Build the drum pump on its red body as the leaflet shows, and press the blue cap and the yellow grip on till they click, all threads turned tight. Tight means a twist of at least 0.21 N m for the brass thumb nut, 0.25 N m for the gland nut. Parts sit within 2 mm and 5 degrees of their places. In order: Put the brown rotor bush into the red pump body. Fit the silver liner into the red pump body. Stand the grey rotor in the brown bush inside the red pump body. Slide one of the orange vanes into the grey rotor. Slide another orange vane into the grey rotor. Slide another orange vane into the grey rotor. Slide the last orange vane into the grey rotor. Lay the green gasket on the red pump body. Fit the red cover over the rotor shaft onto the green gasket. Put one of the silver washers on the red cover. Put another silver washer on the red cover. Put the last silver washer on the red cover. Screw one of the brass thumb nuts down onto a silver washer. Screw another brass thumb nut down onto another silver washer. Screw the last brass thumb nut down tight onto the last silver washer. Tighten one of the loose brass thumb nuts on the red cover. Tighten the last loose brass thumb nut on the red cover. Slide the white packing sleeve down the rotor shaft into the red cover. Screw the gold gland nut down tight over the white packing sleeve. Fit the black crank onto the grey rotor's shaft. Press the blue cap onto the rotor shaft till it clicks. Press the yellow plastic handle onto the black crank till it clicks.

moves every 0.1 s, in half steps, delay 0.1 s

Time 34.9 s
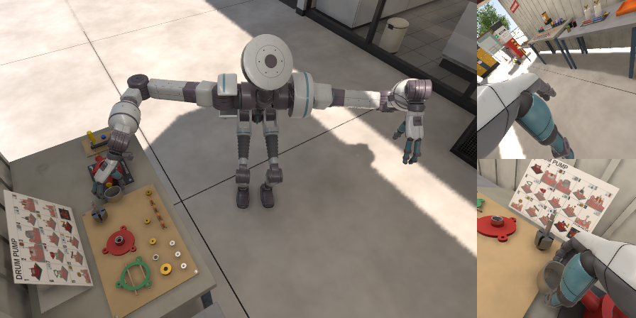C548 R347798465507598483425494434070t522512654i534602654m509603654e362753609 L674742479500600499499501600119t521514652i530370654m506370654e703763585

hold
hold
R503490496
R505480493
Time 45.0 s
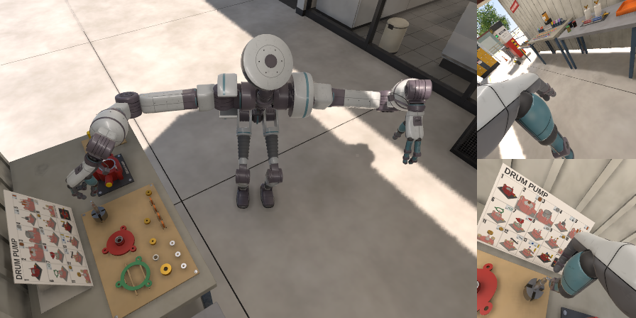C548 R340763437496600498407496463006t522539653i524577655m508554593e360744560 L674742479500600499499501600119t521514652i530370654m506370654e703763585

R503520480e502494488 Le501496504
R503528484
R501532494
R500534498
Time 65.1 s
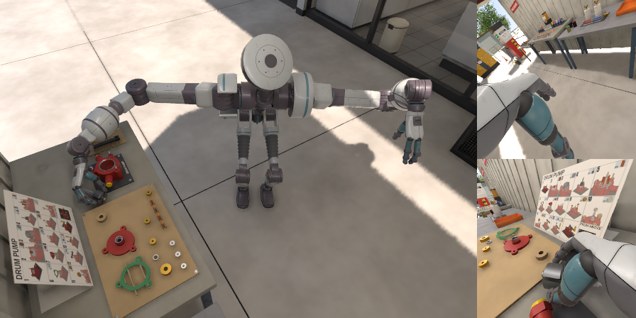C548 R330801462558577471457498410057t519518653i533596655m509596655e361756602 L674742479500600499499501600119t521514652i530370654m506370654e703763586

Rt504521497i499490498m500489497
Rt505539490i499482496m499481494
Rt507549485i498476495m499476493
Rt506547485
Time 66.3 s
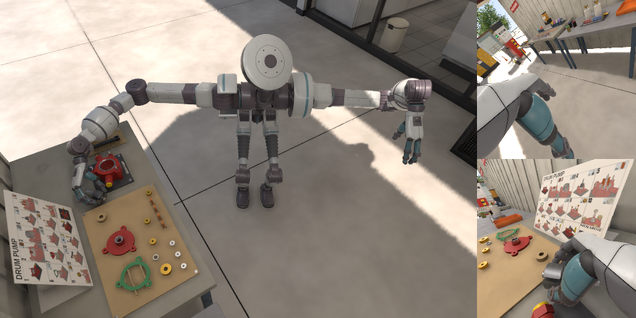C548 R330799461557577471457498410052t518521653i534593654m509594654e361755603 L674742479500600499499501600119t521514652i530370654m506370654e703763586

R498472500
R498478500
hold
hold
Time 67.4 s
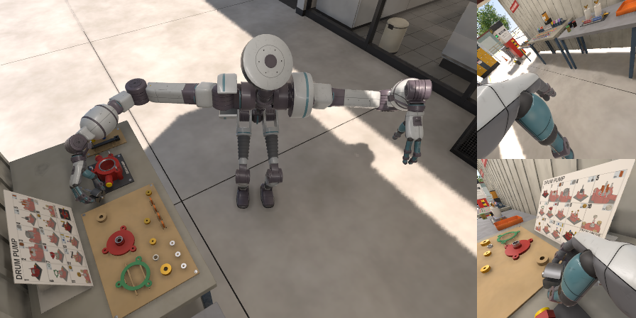C548 R330795461557577471457498410052t518521653i534593654m509594654e360755602 L674742479500600499499501600119t521514652i530370654m506370654e703763586

hold
R506488491508500513500
R513482482514500529500
R518478477515500535500
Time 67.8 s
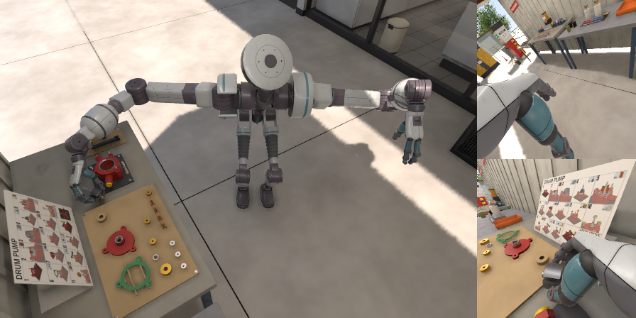C548 R330795460554579473457499410052t518521653i534593654m509594654e360754602 L674742479500600499499501600119t521514652i530370654m506370654e703763586

R516480478515500535500e497488483
R514480478516500535500e496494477
R514482478516500535500e496490473
R516482476516500535500
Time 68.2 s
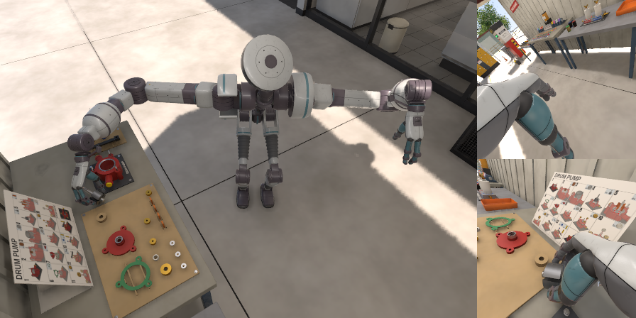C548 R332793456532593483457498410052t519521653i534593654m509594654e360751598 L674742479500600499499501600119t521514652i530370654m506370654e703763586

R518486477516500535500
R520486475516500535500
R518488477516500535500
R518490475516498535500
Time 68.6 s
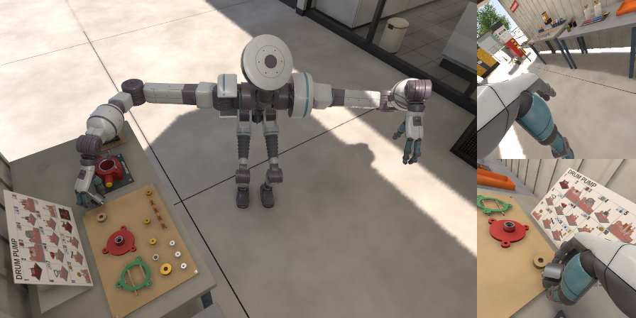C548 R335791451506600495457498410052t520521653i534593654m509593654e359748591 L674742479500600499499501600119t521514652i530370654m506370654e703763586

R518492477516498535500
R518492475516500537500
R518494475516500537500
R518494475516500535500
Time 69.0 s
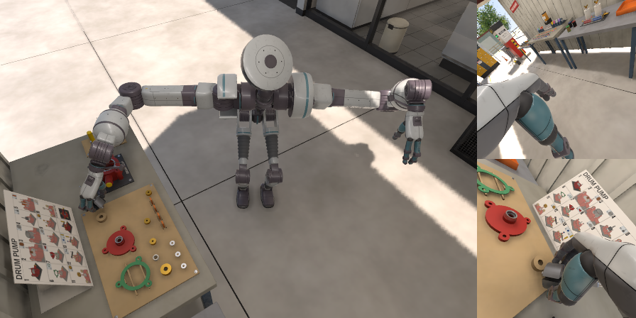C548 R337791446479598507458498409052t521521653i534593654m509593654e358747581 L674742479500600499499501600119t521514652i530370654m506370654e703763586

R518496475516500535500
R518498475516500535500
R518498475516500535500
R518498477516500535500t503549483i496476494m500477492
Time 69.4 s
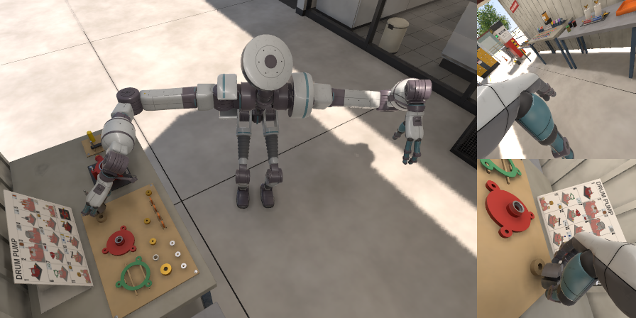C548 R339791441455587518459498409052t522521653i535593654m508593654e358747569 L674742479500600499499501600119t521514652i530370654m506370654e703763586

R518498477516500535500
R518500479517500533500
R515500480516500527500e508498451
R508498489510500516500
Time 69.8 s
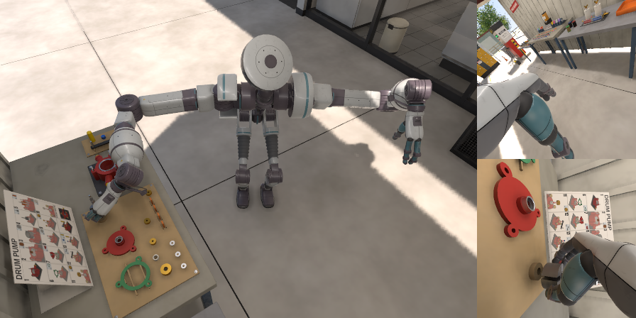C548 R342791436435570528459498409052t523521653i534593654m508593654e360749557 L674742479500600499499501600119t521514652i530370654m506370654e703763586

Rt501549483
hold
hold
hold
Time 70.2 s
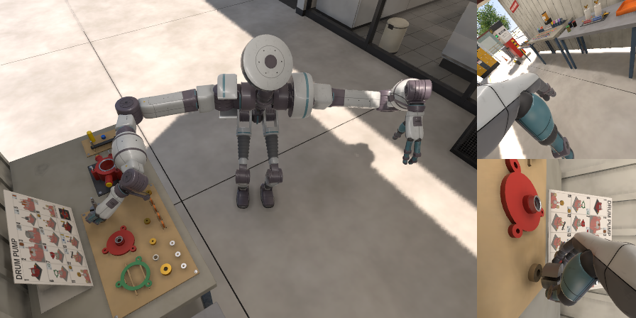C548 R342791434430564530459499409052t522521653i534593654m509593654e361748553 L674742479500600499499501600119t521514652i530370654m506370654e703763586

R502498500499500494500
R500500500500500488500
R500500502500500488500
R500500500499500492500
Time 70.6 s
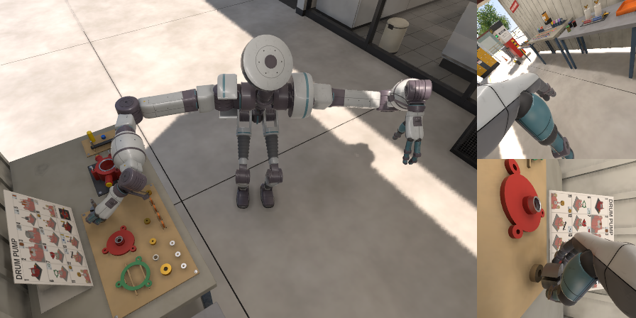C548 R342792434433568530459501409052t522521653i534593654m509594654e361748554 L674742479500600499499501600119t521514652i530370654m506370654e703763586

R502502500t501548483
R502502500
R502502500
R502502500
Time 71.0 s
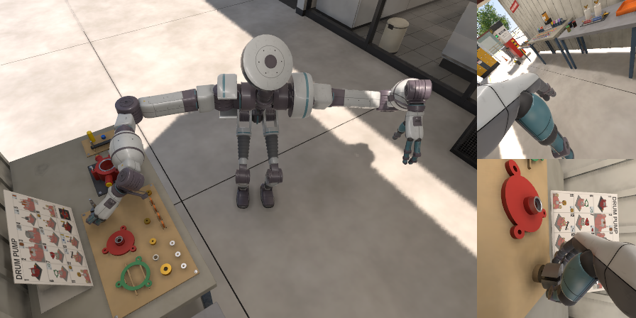C548 R342794434436570530459502409052t521521653i534593654m509594654e361748554 L674742479500600499499501600119t521514652i530370654m506370654e703763586

R502504500
R502506502
R502494502
hold
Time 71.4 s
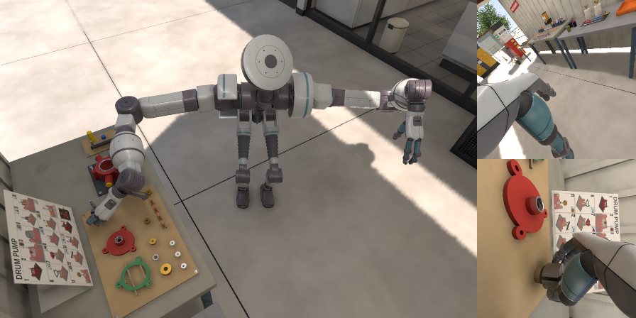C548 R342795434435570530459502409052t520522653i534593654m509594654e361748554 L674742479500600499499501600119t521514652i530370654m506370654e703763586

hold
hold
hold
hold
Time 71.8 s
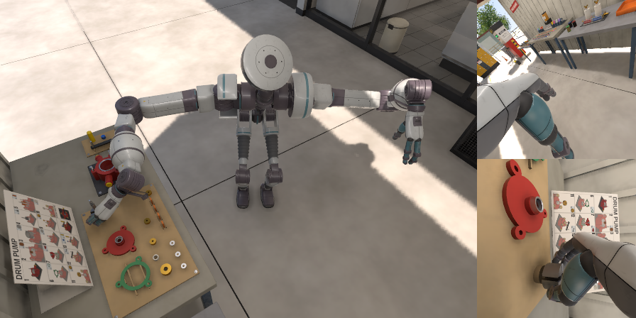C548 R342794434435570530460502409052t520522653i534593654m509594655e361748554 L674742479500600499499501600119t521514652i530370654m506370654e703763586

hold
R503496505496500501500
R503498505495500503500
R501500504t502548484m500475492
R502504502
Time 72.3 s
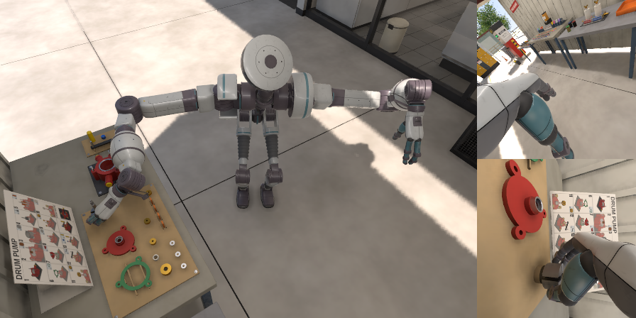C548 R342795434435570528460499409052t520522653i534593654m509594655e360749555 L674742479500600499499501600119t521514652i530370654m506370654e703763586

R502504502
R502504502
R502504502
R502502502
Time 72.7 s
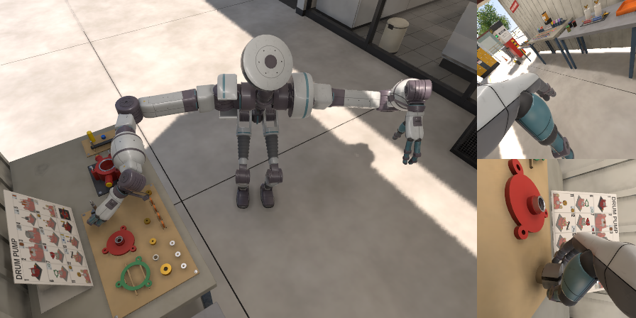C548 R342796434435570528459499409052t519522653i534593654m509595655e360749555 L674742479500600499499501600119t521514652i530370654m506370654e703763586

hold
hold
R499500504t500528494i498486498m500486496
Rt500503500i500499500m500498500
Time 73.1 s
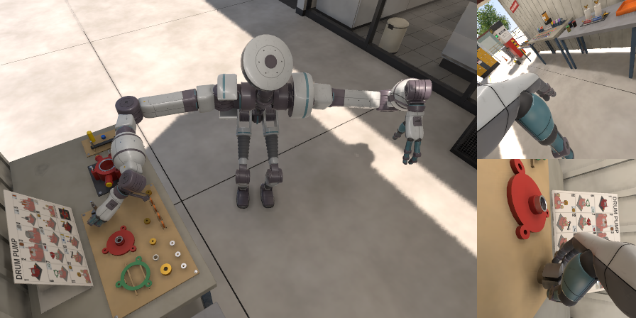C548 R342797434435570528459499409052t520522653i534593654m509595655e361749555 L674742479500600499499501600119t521514652i530370654m506370654e703763586

Rt500499500i500501500m500501500
R500500502
Rt499500500i499500500
Rt499500500i499500500m500500499
Rt499496500i500503500m500504500
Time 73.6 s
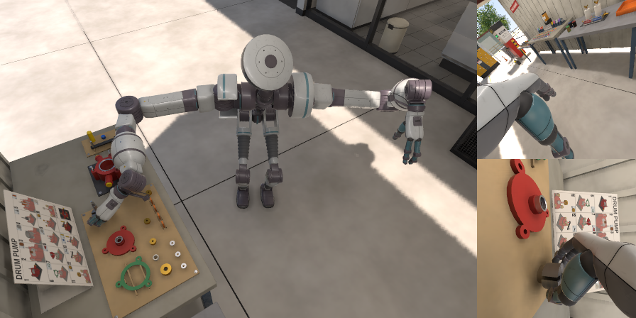C548 R342797435434570528460499409057t520519653i534596655m509597655e360749555 L674742479500600499499501600119t521514652i530370654m506370654e703763586

Rt501492500i500508500m500508500
Rt501490500i499512500m500511500
Rt502491500i499512500m500510500
Rt501495500i499506500m500505500
Rt501498500i500501500m500501500
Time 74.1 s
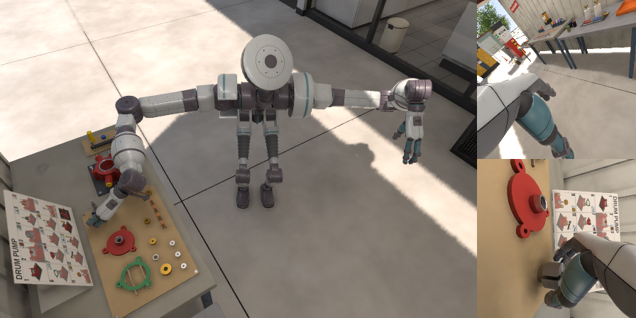C548 R342797435434570528459499409077t520510653i534608655m509608655e360749555 L674742479500600499499501600119t521514652i530370654m506370654e703763586

Ri500498500m500498500
Ri500497500
Ri500498500
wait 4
R500502500
hold
hold
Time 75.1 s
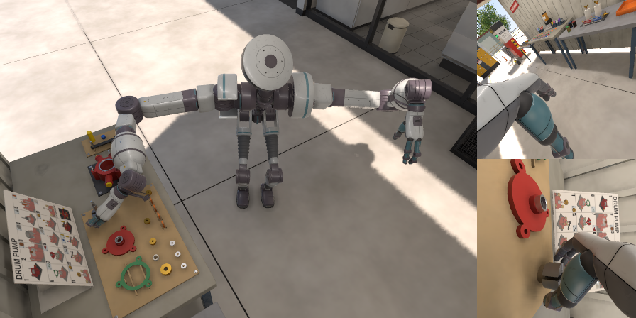C548 R342797435434570528460499409079t521508653i534607655m509608655e361749555 L674742479500600499499501600119t521514652i530370654m506370654e703763586

hold
R500482500
R500462500t500501500
R500456500498500498500
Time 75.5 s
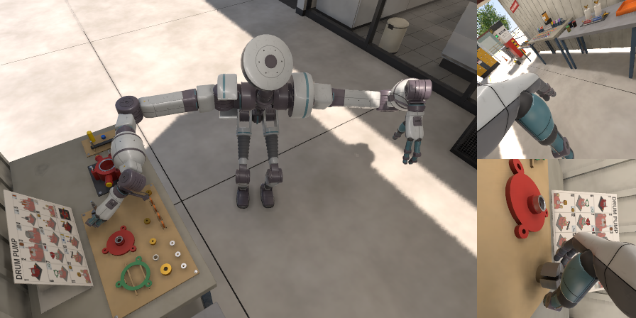C548 R342795435434570528460499409079t521508653i534607655m509608655e360749555 L674742479500600499499501600119t521514652i530370654m506370654e703763586

R498462502497500493500
R495472503493500483500
R495480503486500473500
R493484505485500469500
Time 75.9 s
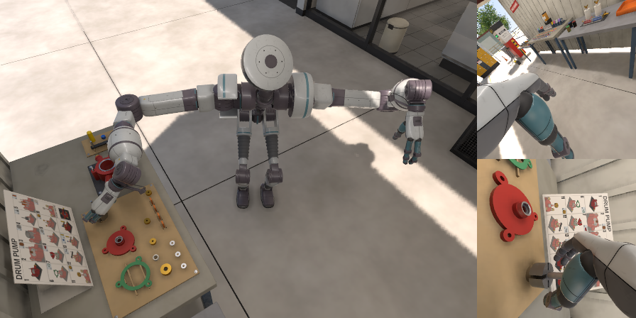C548 R342788435441577525460499409078t521509653i534607655m509608655e360748557 L674742479500600499499501600119t521514652i530370654m506370654e703763586

R493484505485500469500
R493484503485500469500
R495486503485498469500
R493488505485498469500
